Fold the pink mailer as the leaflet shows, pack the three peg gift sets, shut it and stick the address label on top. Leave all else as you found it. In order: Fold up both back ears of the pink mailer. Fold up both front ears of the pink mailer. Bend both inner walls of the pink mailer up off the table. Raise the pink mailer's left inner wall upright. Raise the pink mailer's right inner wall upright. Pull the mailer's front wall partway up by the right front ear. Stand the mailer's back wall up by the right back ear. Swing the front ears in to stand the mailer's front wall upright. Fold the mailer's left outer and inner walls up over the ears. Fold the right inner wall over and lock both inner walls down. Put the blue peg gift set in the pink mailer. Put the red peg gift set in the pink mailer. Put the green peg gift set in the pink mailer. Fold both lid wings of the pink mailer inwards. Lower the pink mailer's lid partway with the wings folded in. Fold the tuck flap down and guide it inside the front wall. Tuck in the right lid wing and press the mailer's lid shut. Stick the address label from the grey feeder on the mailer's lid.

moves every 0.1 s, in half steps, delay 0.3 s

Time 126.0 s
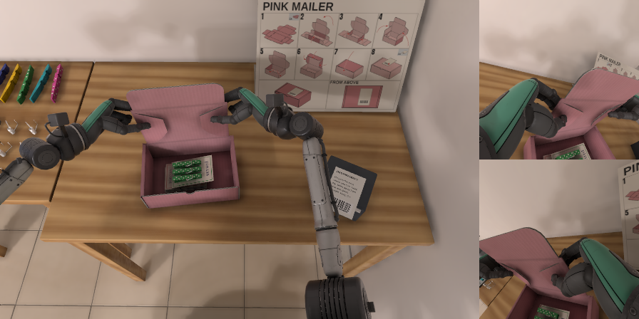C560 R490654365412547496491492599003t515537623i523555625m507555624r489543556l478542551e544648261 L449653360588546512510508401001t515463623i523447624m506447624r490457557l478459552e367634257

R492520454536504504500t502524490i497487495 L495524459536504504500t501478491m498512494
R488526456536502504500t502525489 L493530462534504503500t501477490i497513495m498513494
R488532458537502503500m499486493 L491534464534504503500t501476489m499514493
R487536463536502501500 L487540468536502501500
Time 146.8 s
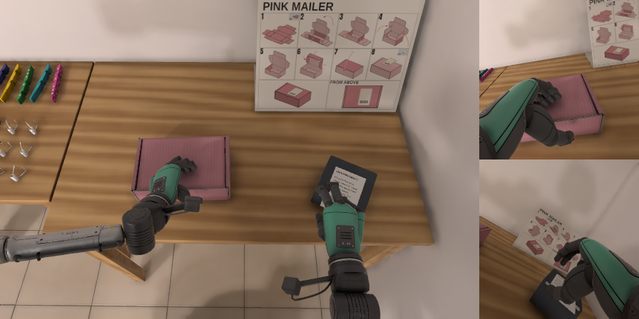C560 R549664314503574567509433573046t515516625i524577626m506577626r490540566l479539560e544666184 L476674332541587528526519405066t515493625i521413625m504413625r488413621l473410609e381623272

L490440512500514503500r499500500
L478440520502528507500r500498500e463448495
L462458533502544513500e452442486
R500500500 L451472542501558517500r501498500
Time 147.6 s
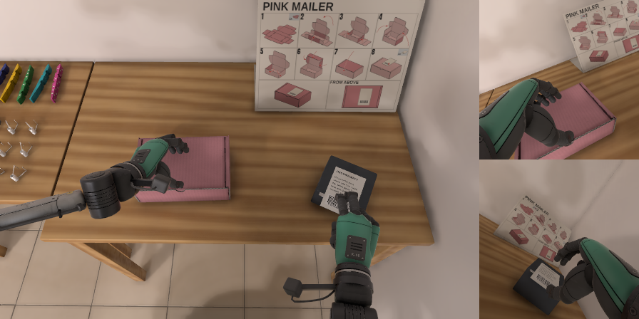C560 R555665310514574566516433572046t515516625i524577626m506577626r490540566l479539560e537667180 L466661340538592511484519403066t515493625i521413625m504413625r488412622l473410609e370607269

L466486534504542514500
L465486536504546514500e510526506
L462484536503550515500e519544511
L464488530501548514500e528536516
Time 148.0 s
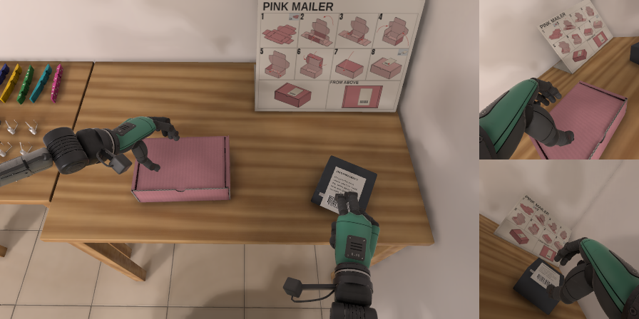C560 R555665310514574566516433572046t515516625i524577626m506577626r490540566l479539560e537667180 L458658348532595502450518415066t515493625i521413625m504413625r488412622l473410609e370599269

L474488525502540510500e531518519
L484492515502526507500
L492496506
hold
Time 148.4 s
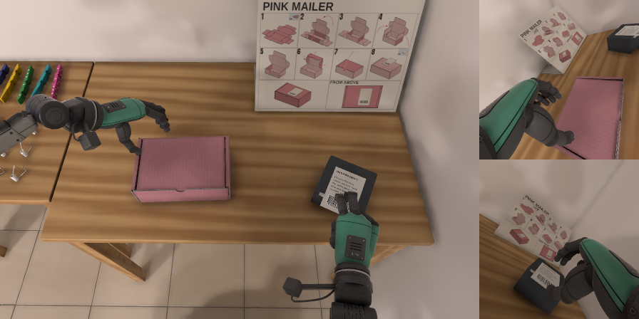C560 R555665310514574566516433572046t515516625i524577626m506577626r490540566l479539560e537667180 L451656353523597494426514434066t515493625i521413625m504413625r488412622l473410609e374605271

hold
R500502500501500498500t500501500i500499500m500499500 Lm500501500l500501500
R503512503510500498500t500505500i500494500m500495500 L500498500t500495500i500506500m500506500r500506500l500508500
R506526505519500496500 L500494500t500489500i500512500m500512500r500511500l500513500
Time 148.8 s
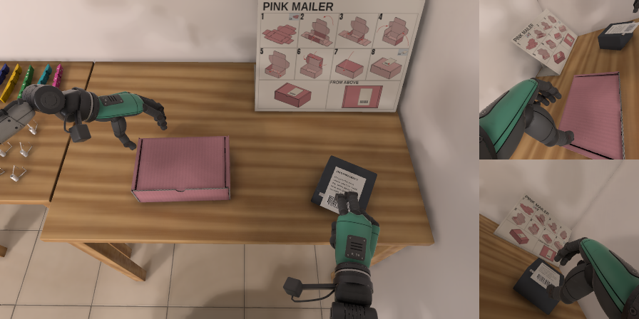C560 R555665310514574566516433572046t515516625i524577626m506577626r490540566l479539560e537667180 L449655355521598493421513440066t515493625i521413625m504413625r488412622l473410609e377606273

R508538506528500495500t500505500i500494500m500495500 Lt500489500i500512500m500512500r500512500l499513500
R508542506532502493500t500504500i500494500m500494500 Lt500490500i500512500m500512500r500512500l499512500
R509544511532502493500t500504500i500494500m500494500 Lt500490500i500512500m500512500r500512500l500513500
R510540516526500494500t500505500i500494500m500494500 Lt500490500i500512500m500512500r500512500l500506500
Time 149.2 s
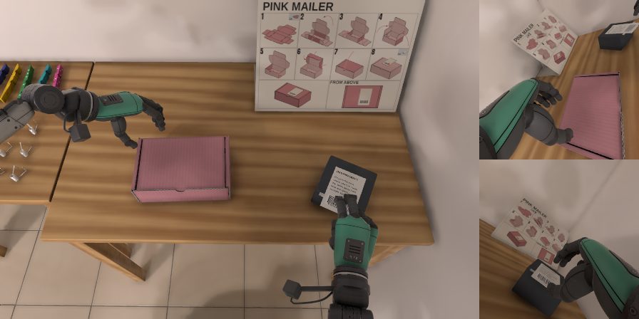C560 R556669311515565574514424564036t515521625i524571626m506573626r490540566l479539560e534667178 L449654355521598493421513440047t515485625i521423625m504423625r488422622l473423609e376606273

R512528523517500496500t500505500i500494500m500494500 Lt500489500i500506500m500505500r500506500l500505500
R513514524t500505500i500494500m500494500 Lt500496500i500505500m500504500r500505500l500502500
R510506516t500505500i500494500m500494500 Lt500495500i500502500
Rt500505500i500494500m500494500 Lt500497499i500503500
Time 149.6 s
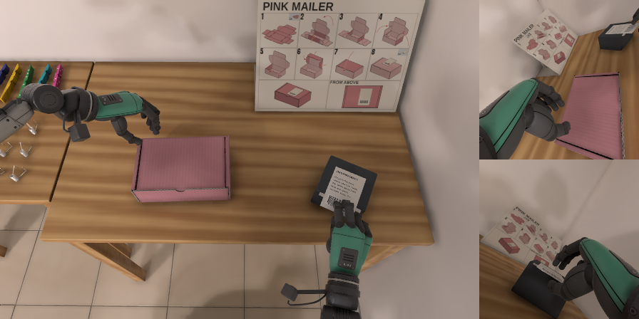C560 R558676314518551584510414550026t515525625i524565626m506566626r490540566l479539560e530668179 L449654355521598493421513440025t515475625i521435626m504435625r488434622l472433609e376606273

Rt500505500i500494500m500494500 Li500501500
Rt500505500i500493500m500494500 Lt500499500
Rt500505500i500493500m500494500
Rt500506499m500494499
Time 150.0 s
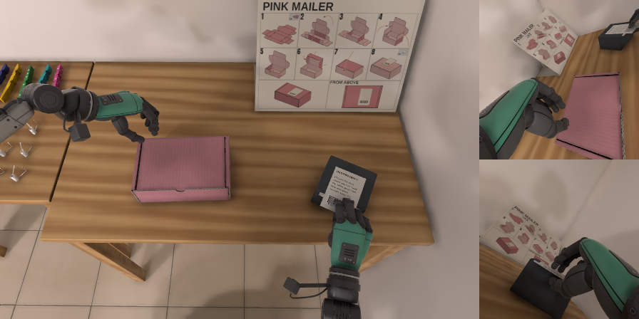C560 R559677317518550585510413549013t515531625i524558626m506559626r490540566l479539560e531669183 L449654355521598493421513440016t515469624i521438626m504437625r488437622l473435609e376606273

Rt500506499
Rm500499499
Rt500503499i499495498m500498499
Rt500506498i498493498m499496498r500500498l500501498
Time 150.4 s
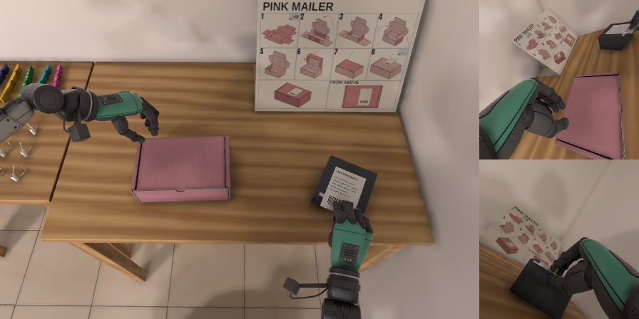C560 R559677317518550585510413549001t515536625i524552626m507553626r490540566l479539560e531669183 L449654355521598494421513440016t515469625i521438626m504437625r488437622l473435609e376606273

Rt500508497i498492497m499494497r500500497l501500497
R498500499m499495498
R495498490r500500497l501500497
R490492481t501507498r500500497
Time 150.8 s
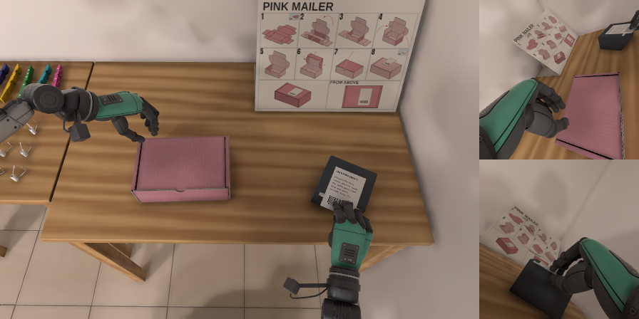C560 R559677317518550585510413549000t515537624i524551626m506552625r490540564l479539558e531669183 L449654355521598493421513440016t515469625i521438626m504437625r488437622l473435609e376606273

R488472477l500500498
R491448479r500500497l500500498
R496432492
R498428499t501507498i499496499r500501497l500501498
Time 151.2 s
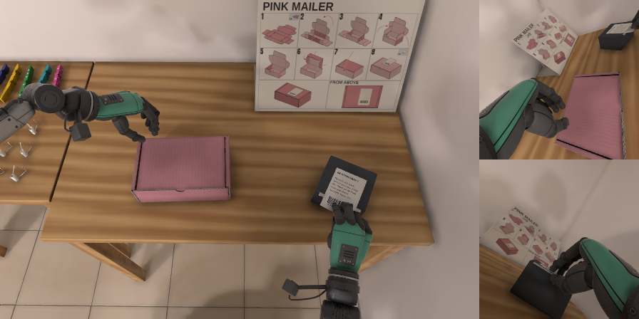C560 R558675315518550585510413549000t515538624i524549625m506551625r490540561l479539555e530668180 L450654355521598493421513440016t515469625i521438626m504437625r488437622l473435609e376606273

R492424504500498500500
R479426506500496500500
R455442517502492501500r500501498l500501498e511504518
R430464527502488501500e503508524
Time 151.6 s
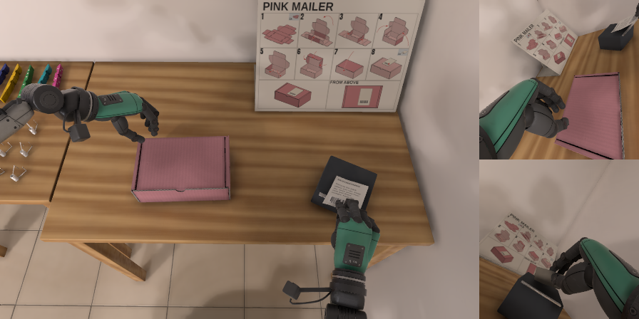C560 R557661314518550585510414549000t515538624i524549625m506551625r490541558l479540553e531668180 L450654355521598493421513440016t515469625i521438626m504437625r488437622l473435609e376606273

R413484534501484498500e494510532
R409496536501484498500r499501499l500501499e487514534
R408498537500482500500e486514535
R406500536499482502500e486512538
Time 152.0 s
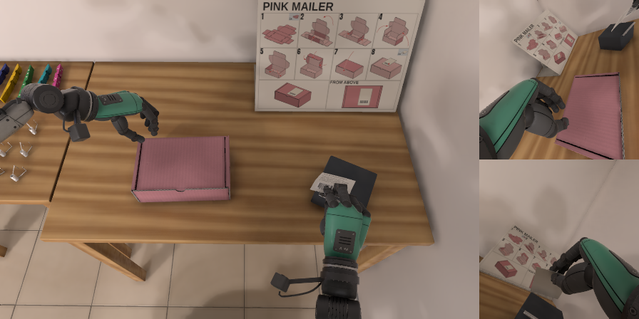C560 R544652319512550586507413549000t515538624i524549625m506551625r490541556l478541551e532669184 L449654354521598494421513440016t515469625i521438626m504437625r488437622l473435609e377605273

R406498536500482500500e488510539
R406500536500484500500e486510541
R406500536500484500500e487510544
R406500536500482500500e485508545
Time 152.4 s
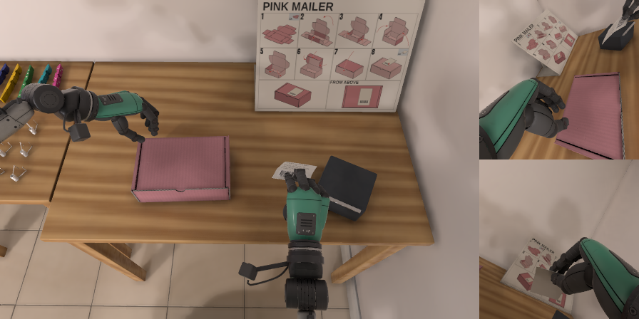C560 R527652325503550587502413550000t515538624i524549625m506551625r490542556l478542551e529671190 L449654355521598494421513440016t515469625i521438626m504437625r488437622l473435609e377605273

R406498536500482500500e484506547
R406498536500482500500e484504550
R406498536500484500500e483504551
R408500537502484501500e482502553
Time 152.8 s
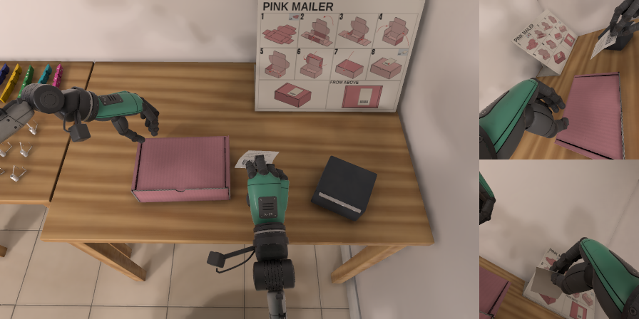C560 R505653334492550586495413550000t515538624i524549625m506551625r490542556l478542551e524674201 L449654355521598493421513440016t515469625i521438626m504437625r488437622l473435609e377605273

R408498537502482501500e480500554
R409498536500482500500e483496554
R423498529500486500500e490494549
R442498522500490500500e499494538
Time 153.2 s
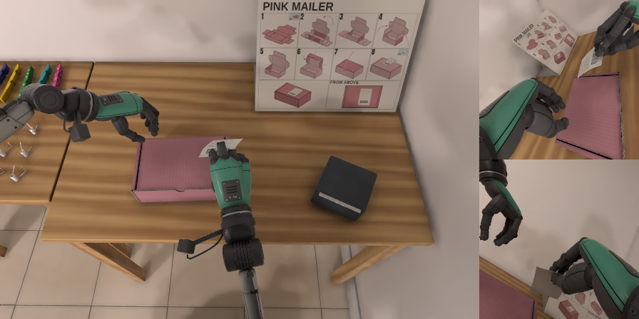C560 R488653340483550585490413549000t515538624i524549625m506551625r490542556l478542551e521674209 L449654355521598493421513440016t515469625i521438626m504437625r488437622l473435609e377606273

R470500511
hold
hold
hold
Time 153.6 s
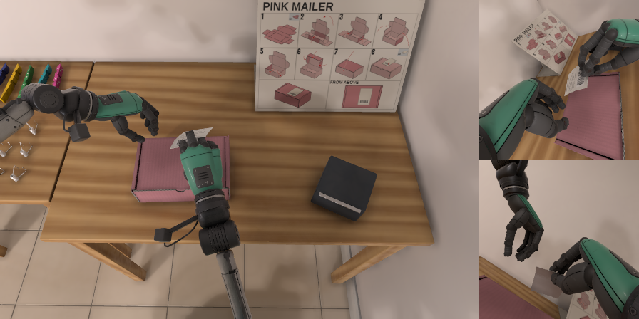C560 R473653346476550583486413548000t515538624i524549625m506551625r490542556l478542551e518673219 L449654355521598493421513440016t515469625i521438626m504437625r488437622l473435609e377605273

R504508493499500510500 L518510507
R504518485499500523500 L535522514
R507526480500500531500e487504463 L553532518
R507528477498500533500 L558534521
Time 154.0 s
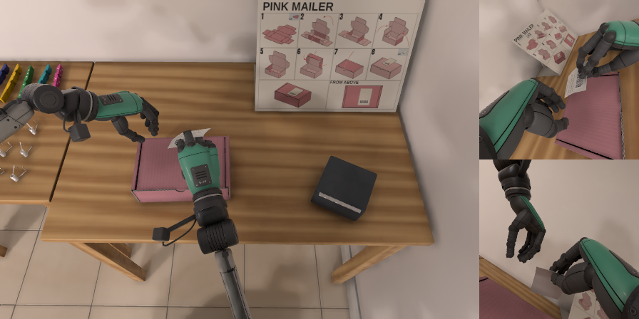C560 R473653346475550583486413548000t515538624i524549625m506551625r490542556l478542551e518673220 L450654355521598494421513440016t515469625i521438626m504437625r488437622l473435609e377605273

R503534481499500526500 L560538522
R502538486500500516500 L557540519
R502542486 L548542514
R501544480 L538544508
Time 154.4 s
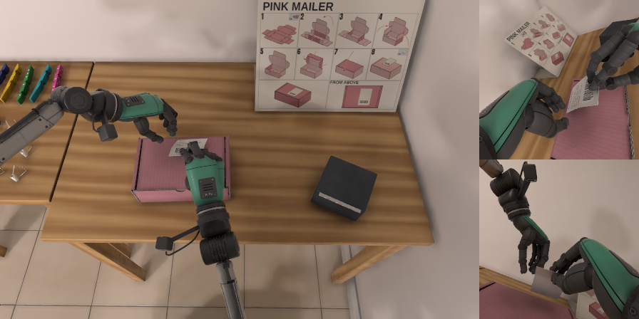C560 R474658342465544583504413549000t515538624i524549625m506551625r490542556l478542551e516674213 L460661359521598493421513440016t515469625i521438626m504437625r488437622l473435609e386608277

R501544480 L523540504
R499538483 L510534501
R501524490 L503528500
R500510497 L500524500500498500500
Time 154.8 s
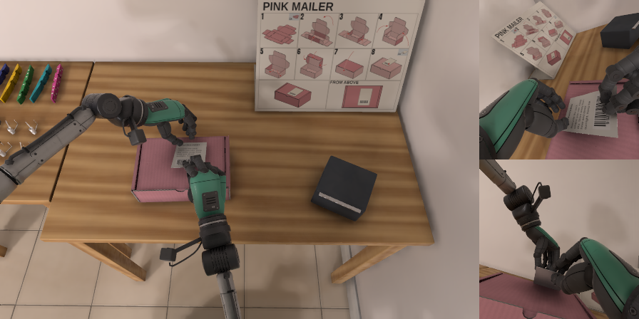C560 R474667338463543583508413548000t515538624i524549625m506551625r490542556l478542551e514674208 L469670361521598493421513440016t515469625i521438626m504437625r488437622l473435609e397613280

L500522500
Rt502509497i498495498m500496498r500501500
R502500501 L501520498
Lt498501500
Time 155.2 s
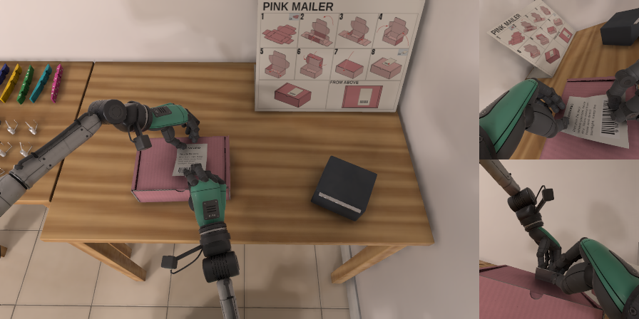C560 R474671336463542583508413548000t515538624i524549625m506551625r490542556l478542551e513673206 L470673361521598494422513439015t516468624i521438626m504437625r488437622l473435609e400616280

hold
Rt501507498i499497499m500497499
R501496498t500502500i500499500m500499500 Lt498502501
R501494496t500499500i500501500m500501500
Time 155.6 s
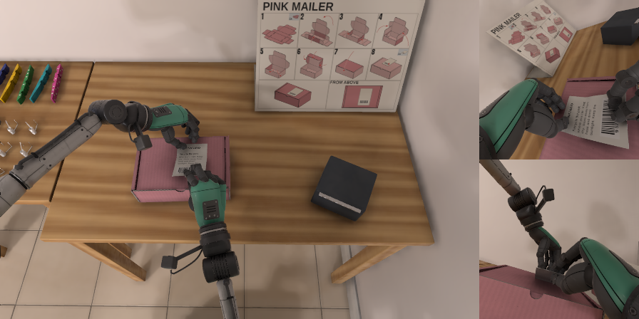C560 R474671336463542583508413548000t515538624i524548625m506551625r490543556l478542551e513673206 L470673361521598494422513439015t516468624i521438626m504437625r488437622l473435609e400616280

R501492496t500499500i500503501 Lt497502501
R501490493t501499500i500504501m500503500
R503488487494500500500t501499499m500503500 Lt497502501
R502484479489500501500t502497499i501508500m500508500r500499501l500499501
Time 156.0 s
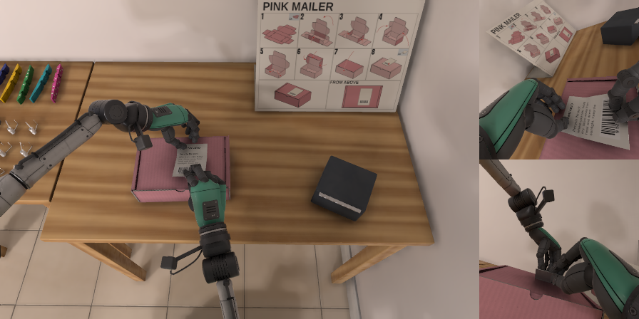C560 R474670336463543583508413548000t514535625i523547625m506551625r490543556l478542551e513673205 L470673361521598494422513439015t516468624i521438626m504437625r488437622l473435609e400616280

R504484474484500500500t502491498i501517500m500513500r500499502 Lt496504501
R504484477484500500500t502486499i501517501m500515500r500498506l501498505
R502492486t501486499i500513500r500499504l501499503 Lt495508502
Rt501489499i500507500l501499506 Lt495509502
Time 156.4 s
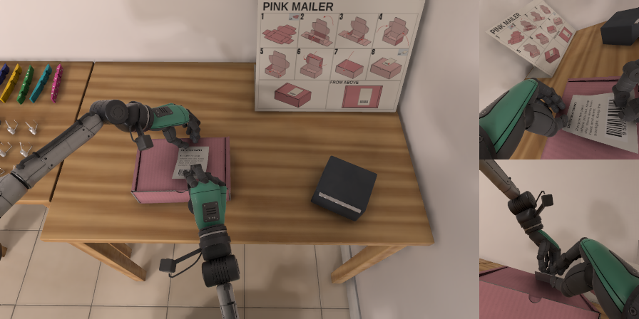C560 R474668333464546581508415552008t514531625i524552626m506556625r490542556l478541551e514673203 L470673361521598493422513439011t517464624i521438626m504437625r488437622l473435609e400616280

Rr500498503 Lt495510502
Rt500497500r500498503l501499504 Lt495511502
Rt499500501r500499503l500500502 Lt494512502
Rt499502501r500500502 Lt494513502
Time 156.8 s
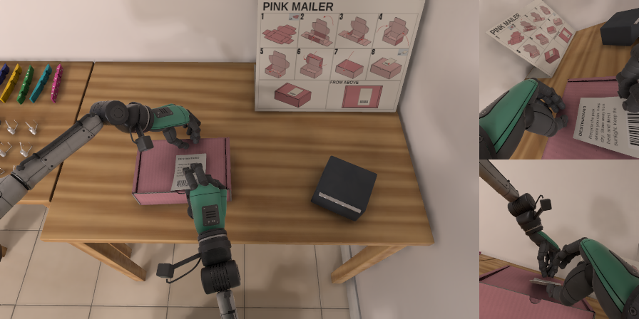C560 R474667330464551578508418557038t516516623i524568626m506569625r490540561l478540557e514673200 L471673361521598494422513439011t516464624i521438626m504437625r488437622l473435609e400616280

R500502506t499504501l500500501 Lt494513502
Rt500504501r500501501 Lt494514502
Rt500504500r500501501 Lt494514502
Rt500503500r500501501 Lt494515502
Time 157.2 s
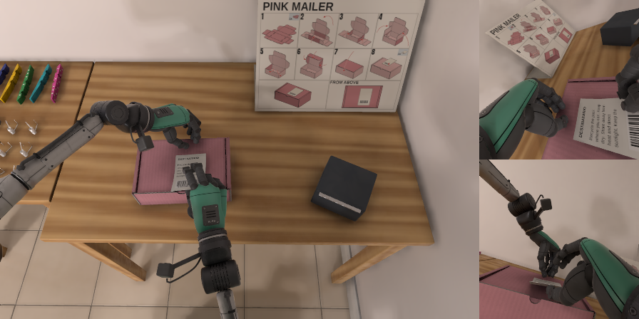C560 R474667330464551578508418557038t515516624i524569626m506569625r490539565l478539559e514673200 L471673361521597494422513439012t516465624i521438626m504437625r488437622l473435609e400616280

Rt500503500
Lt494516502
hold
Rt499501500 Lt493517502
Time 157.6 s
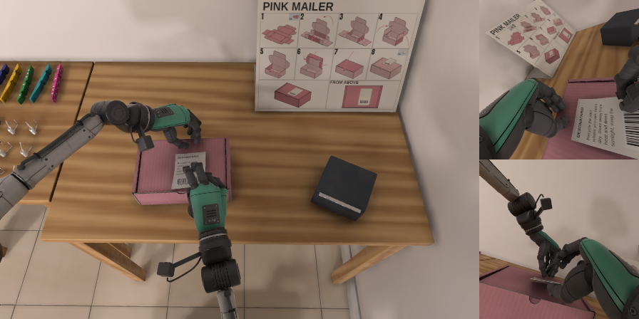C560 R475667331464551578508418557034t515520624i524569626m506569625r490540566l478539560e515673201 L471673361521597494422513439013t516466624i521438626m504437625r488437622l473435609e400616280

hold
R497500503 L492508501
R497494503 L492490501t493518503e489486501
R499488504 L492472501e485478503
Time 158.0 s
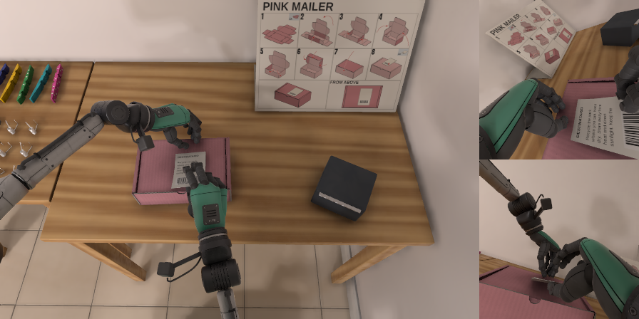C560 R475667331464551578508418557032t515522624i524569626m506569625r490540566l478539560e515673201 L471673361522597494422513439013t515466624i521438626m504437625r488437622l473435609e400616280

R500482506 L496460499t498509501e486476501
R499480510t500499500 L502460494t504491499
R501484517 L505478488t506487499
R502494523 L503496487500498500500t505487498
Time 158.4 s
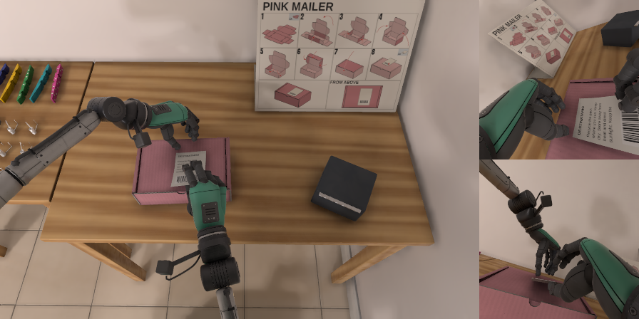C560 R474665331464551578508418557032t515522624i524569626m506569625r490540566l478539560e514674201 L470670362521598493422513439030t509483626i521438626m504437625r488437622l473435609e399614280

R503504524
R502514520t501500500
R500518513
R500516506
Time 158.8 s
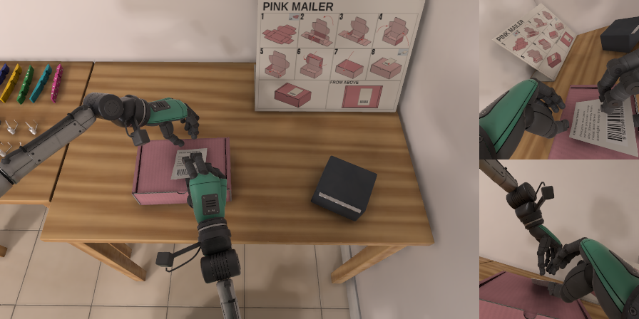C560 R475663336464551578508418557033t514521624i524569626m506569625r490540566l478539560e515674206 L470666359521598494422513438017t514470625i521438626m504437625r488437622l473435609e395611280

L501500498
hold
hold
hold
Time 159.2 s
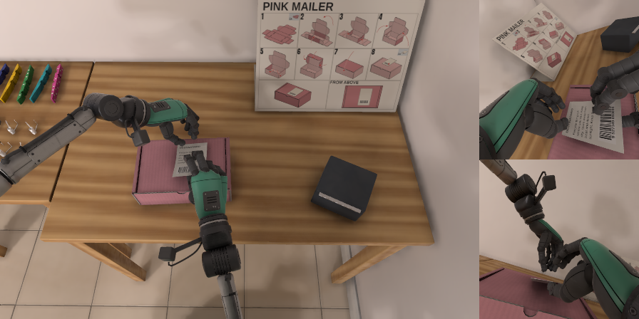C560 R475666337464551578508418557033t515521624i524569626m506569625r490540566l478539560e515674207 L470666360521598494422513438016t515469624i521438626m504437625r488437622l473435609e395611280

hold
R500498497
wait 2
R498500499
hold
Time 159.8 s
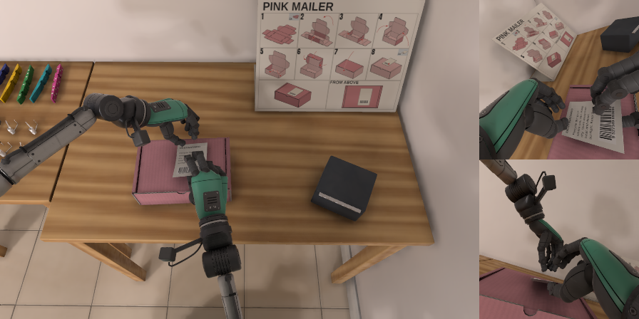C560 R475666337464551578508418557033t515521624i524569626m506569625r490540566l478539560e515674207 L471666360521598494422513438016t515469624i521438626m504437625r488437622l473435609e395611280

Rt500499500 L500502500
L500514500
Rt499499500e513502503 L500528497
L500526497
Re523502507
Re528502508
